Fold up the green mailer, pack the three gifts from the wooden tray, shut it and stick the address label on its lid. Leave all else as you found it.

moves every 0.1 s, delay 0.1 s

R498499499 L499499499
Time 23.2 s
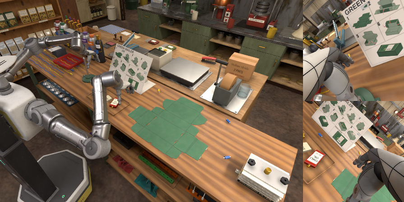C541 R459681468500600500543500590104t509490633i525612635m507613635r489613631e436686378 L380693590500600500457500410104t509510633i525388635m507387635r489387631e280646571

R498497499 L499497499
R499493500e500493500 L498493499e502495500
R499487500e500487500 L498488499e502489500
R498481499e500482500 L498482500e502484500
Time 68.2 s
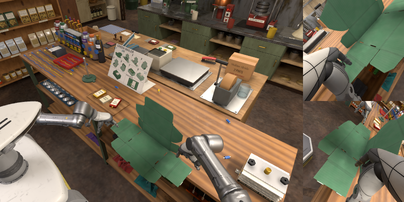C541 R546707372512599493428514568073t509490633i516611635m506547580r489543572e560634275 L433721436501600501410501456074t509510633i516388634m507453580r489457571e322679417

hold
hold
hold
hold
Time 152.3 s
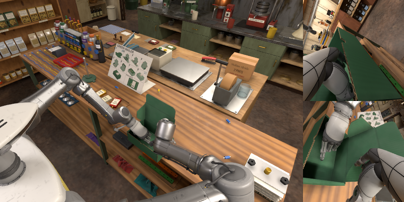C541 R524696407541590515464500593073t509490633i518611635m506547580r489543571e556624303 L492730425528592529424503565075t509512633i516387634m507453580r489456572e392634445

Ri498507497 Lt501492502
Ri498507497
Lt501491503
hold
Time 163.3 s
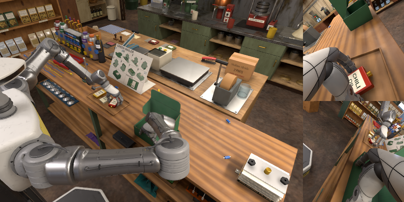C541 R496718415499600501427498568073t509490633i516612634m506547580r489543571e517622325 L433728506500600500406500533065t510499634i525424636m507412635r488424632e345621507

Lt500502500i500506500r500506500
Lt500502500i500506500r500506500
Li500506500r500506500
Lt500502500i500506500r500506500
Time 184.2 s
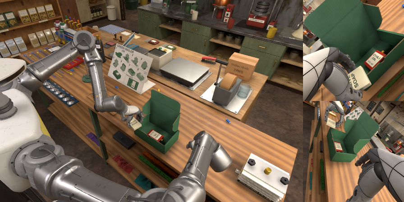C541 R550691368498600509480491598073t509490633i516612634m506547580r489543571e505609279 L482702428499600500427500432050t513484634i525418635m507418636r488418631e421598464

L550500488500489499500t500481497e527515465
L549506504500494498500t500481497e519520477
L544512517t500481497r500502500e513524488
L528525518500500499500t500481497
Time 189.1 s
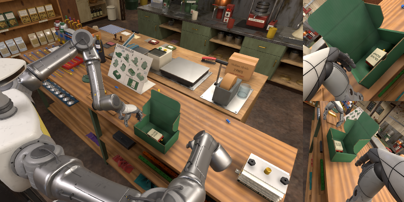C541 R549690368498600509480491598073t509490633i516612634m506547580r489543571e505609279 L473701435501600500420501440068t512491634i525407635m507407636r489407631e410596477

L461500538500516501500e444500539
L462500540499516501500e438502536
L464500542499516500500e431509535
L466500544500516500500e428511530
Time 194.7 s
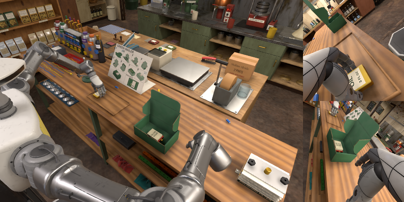C541 R549690368498600509480491598073t509490633i516612634m506547580r489543571e505609279 L397728533500600500424500565053t513486634i525417635m506417636r489418632e330626506

Lt501480498i499509499m500504499
Lt501480498i499510499m500506499r500503499
Lt501481497
Lt501482497
Lt501481497r500503499
Lt501481497e506500501
Lt501481497e509495501
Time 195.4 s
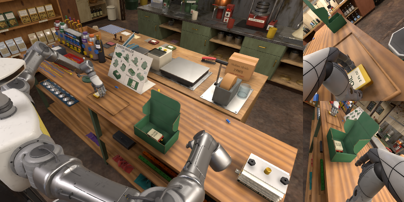C541 R549690368498600509480491598073t509490633i516612634m506547580r489543571e505609279 L397728533500600500424500565051t513484634i525417635m506417636r489417631e330626506

L500499498t501481497r500502500
L500497498t501481497e508495501
L499488499t501481497e502493500
L499475499t501482497e492490498
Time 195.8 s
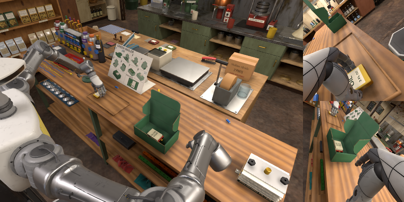C541 R549691368498600509480491598073t509490633i516612634m506547580r489543571e505609279 L397727533500600500424500565051t513484634i525417635m507417636r489417631e331622506

L499461499t501482497e488485497
L501452497500499500500t501482497
L508453487500495500500t500482497
L516460475500491500500t500482497
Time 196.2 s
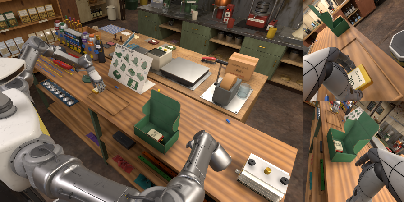C541 R549690368498600509480491598073t509490633i516612634m506547580r489543571e505609279 L397714533500600500424500565051t513484634i525417635m507417636r489417631e326616504

L524474464499486500500t500482497i500510498
L529488457499484500500t500482497
L532496454500483499500t500481497e505486498
L532498454500482499500t500481498i499510499
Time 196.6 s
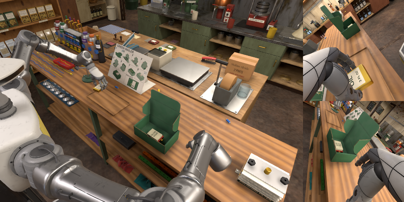C541 R549690368498600509480491598073t509490633i516612634m506547580r489543571e505609279 L408702517499600500412499547051t513485634i525417635m507417636r489417631e322606501

L531498453499482499500t500481498
L531498453500483499500t500481497
L531498453500483500500t500481497
L531498453500483500500t500481497
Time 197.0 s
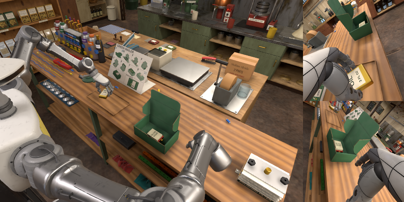C541 R549690368498600509480491598073t509490633i516612634m506547580r489543571e505609279 L422702498500600500403500523051t513484634i525417636m507417636r489417631e332598501

L529497457499484499500t500482497
L526497461500485499500t500482497e543487496
L526498461500485499500t500481497e539497498
L525500458501484500500t500481497e542505499
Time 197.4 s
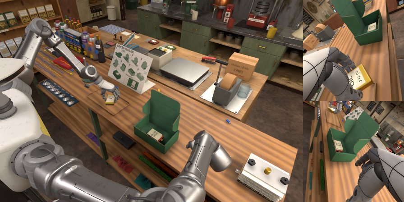C541 R550691368498600509480491598073t509490633i516612634m506547580r489543571e505609279 L434701482500600499400500502051t513484634i525417636m507417636r489417632e347591500

L529499455501483500500t500481497e547513499
L531499454500483500500t500481497e549520498
L532499454500483499500t500481497e555519493
L532498455500483499500t500482497
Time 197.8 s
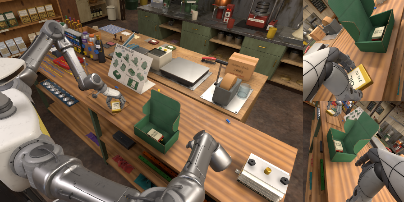C541 R549691368498600509480491598073t509490633i516612634m506547580r489543571e505609279 L448701462499600500403499475051t513484634i525417636m507417636r489417632e372596498

L533498455500483499500t500482497
L536498456501483499500t500481497e568503466
L538498458501483499500t500481497e565500459
L540498460500484500500t500481497e559501456
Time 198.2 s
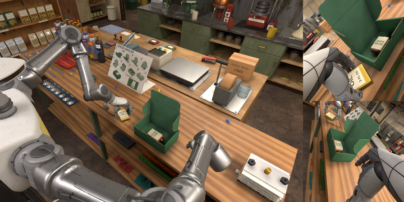C541 R549691368498600509480491598073t509490633i516612634m506547580r489543571e505609279 L461701446500600500411500454051t513484634i525417636m507417636r489417632e393597490

L542498462500484500500t500481497e553503454
L543498464500484499500t500482497e548504452
L544499468500485499500t500482497
L546498472500486499500t500481497
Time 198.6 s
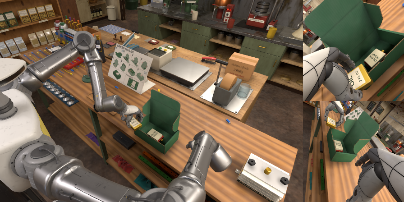C541 R550691368498600509480491598073t509490633i516612634m506547580r489543571e505609279 L482701428499600500427499432051t513484634i525417636m507417636r489417632e420599466

L548500486500489499500t499481497
L550502504501494499500t499481497e519517476
L542512516500497499500t499481497e514521485
L530524517t499481497
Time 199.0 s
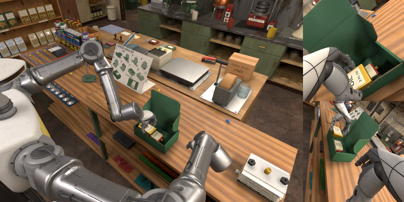C541 R550691368498600509480491598073t509490633i516612634m506547580r489543571e505609279 L500702424499600500437499423051t513484634i525417636m507417636r489417632e428604456

L516530512t499482497
L505528506t499482497
L500523503t499481497
L498519502t499481497
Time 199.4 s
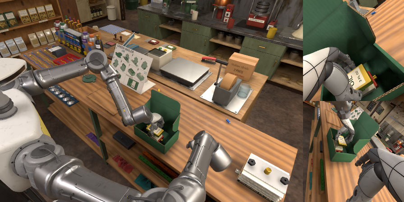C541 R550691368498600509480491598073t509490633i516612634m506547580r489543571e505609279 L509715428499600499438499422051t513484634i525417636m507417636r489417632e432616454

L498511501t499481497e503510496
L498504500t499481497
Lt499481497
Lt499481497
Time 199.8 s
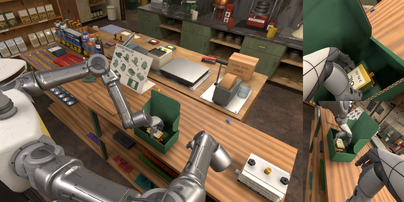C541 R549691368498600509480491598073t509490633i516612634m506547580r489543571e505609279 L509719428500600500437500422051t513484634i525417636m507417636r489417632e432618453

L498499501t499482497
Lt499482497
L498499501t499481497
L498499502t499481497
Lt499481497
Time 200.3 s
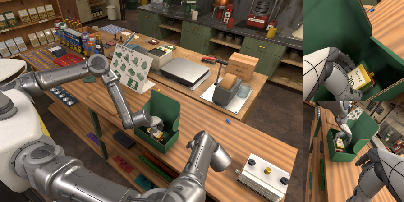C541 R550691368498600509480491598073t509490633i516612634m506547580r489543571e505609279 L509719429500600500437500422051t513484634i525417636m507417636r489417632e432618454

Lt499481497
L498499500t499481497
Lt499481497
Lt499486498i500508499m500504499
Lt500495500i500503500m500501500r500501500
Lt500501500i500499500m500499500r500499500
hold
Li500499500m500499500r500499500
Lt500501500i500499500m500499500r500499500
Lt500503500i500497500m500497500r500497500
Lt499506500i500493500m500493500r500492500
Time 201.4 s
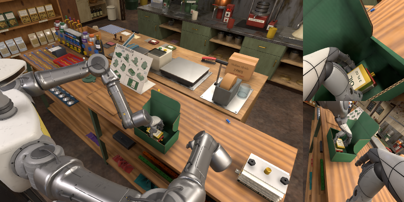C541 R549691368498600509480491598073t509490633i516612634m506547580r489543571e505609279 L509719429500600500437500422055t512487634i525415636m507415636r489416632e432618454

Lt499506500i500492500m500492500r500491500
Lt500503500
hold
hold
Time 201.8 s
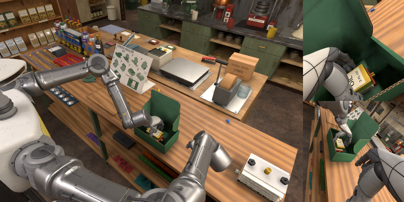C541 R549691368498600509480491598073t509490633i516612634m506547580r489543571e505609279 L509719429500600500437500422069t512492634i525407636m507407636r489407632e432618454

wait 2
L498496500
L498486500
R498498500500501500500 L496475499
R495497502 L489465494e495474502
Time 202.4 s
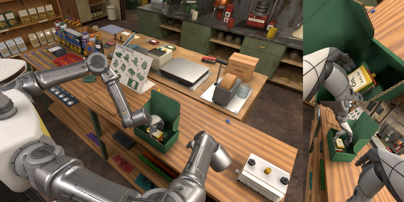C541 R549691368498600509481491598073t509490633i516612634m506547580r489543571e505609279 L509714429500600500437500422069t512492634i525407636m507407636r489406632e431615455

R492495505501502500500 L480461489e493467502
R490494507502503499500 L466471486500501500500e492472504
R488494508502504499500 L455484486500502500500
R486493511502505500500 L451492500500505501500
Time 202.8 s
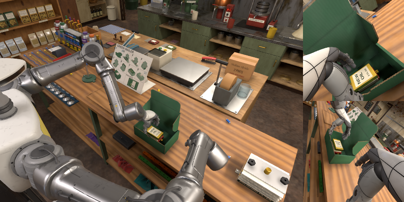C541 R546689371499599511485489598073t509490633i516612634m506547580r489543571e504607277 L496702423501600500436500423070t512492634i525407636m507407636r489406632e427602458

R484492513503505500500 L452494516500508501500
R482491514504505500500 L455496528500510501500e470488536
R482491514503506499500 L457497534500511501500e465489538
R482490514503506499500 L459496535500511501500e460492540
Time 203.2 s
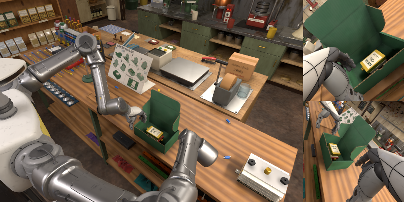C541 R540686376500599515493485599073t509490633i516612634m506547580r489543571e502605275 L478700433501600501426501432070t512492634i525407636m507407636r489406632e414597472

R482491514503506500500 L460496536499511501500e455495540
R482491513504506500500 L464496539500512501500e450496540
R482491513504506500500 L469495544500513500500e446496536
R482491514504506499500 L476495547500515500500e444496531
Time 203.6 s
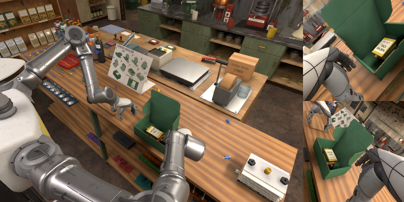C541 R534682381502598519500481598073t509490633i516612634m506547580r489543571e501602275 L464699447500600501417500445070t512492634i525407636m507407636r489406632e399595485

R482491514503506499500 L482495549501516500500e444498527
R481491514504505500500 L487495551501516500500e444505525
R481491515504505500500 L491494552501516500500e446511522
R481492515504506500500 L493494552501516500500e454509515
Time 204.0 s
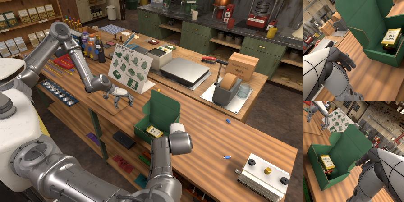C541 R527679387504597524508476597073t509490633i516612634m506547580r489543571e500600274 L457697468500600502406501465070t512492634i525407636m507407636r489406632e374595497

R482492514504506500500 L494494552501517500500e465498507
R483491513504506500500 L494494552501517499500e478488500
R483491513504506500500 L494494552501516499500
R483492513504506500500 L493494552501516500500
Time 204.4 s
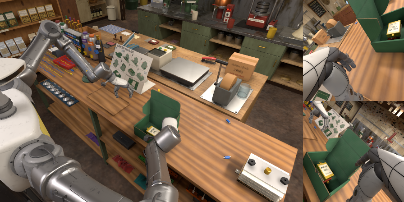C541 R519675394506596528518471594073t509490633i516612634m506547580r489543571e502609272 L454695493501600503400502493070t512492634i525407636m507407636r489406632e357593500

R485492512504505500500 L494494551501516500500
R487493510503504500500 L495493550501516499500e512492495
R489494508502503500500 L495493547501515499500e509504500
R490495507502503500500 L493496539501513500500e506512504
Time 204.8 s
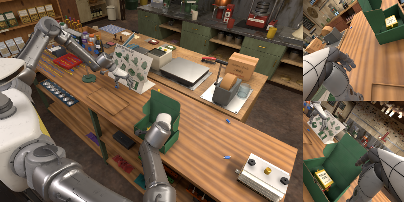C541 R514672399508595531523468592073t509490633i516612634m506547580r489543571e503613273 L453692512503600504401502514070t512492634i525407636m507407636r489406632e359589498

R492496506502503500500 L493498530501510501500e504514505
R495497503 L496498517501506500500
L498499505500502500500
hold
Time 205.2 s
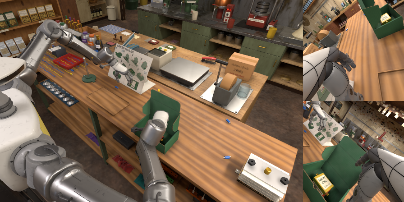C541 R511671401509594533526466590073t509490633i516612634m506547580r489543571e504615274 L451692523503600505404502526070t512492634i525407636m507407636r489406632e360593500

R499499499 L500498498
hold
B500495502
B501484506
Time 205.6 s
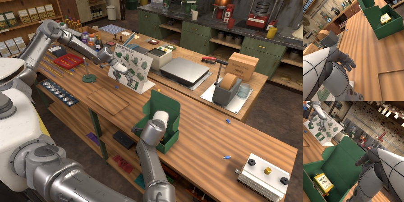C541 R511671401509594533526466590073t509490633i516612634m506547580r489543571e505615274 L451692523503600504403502526070t512492634i525407636m507407636r489406632e360593499

B502471511
B503460516
B503451520
B504443522
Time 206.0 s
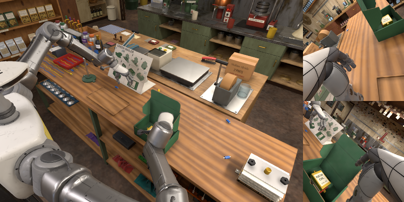C541 R518671397508594533523466591073t509490633i516612634m506547580r489543571e514615271 L453692516503600504403502522070t512492634i525407636m507407636r489406632e363593492

B504437524
B505434526
B505434527
B505436526
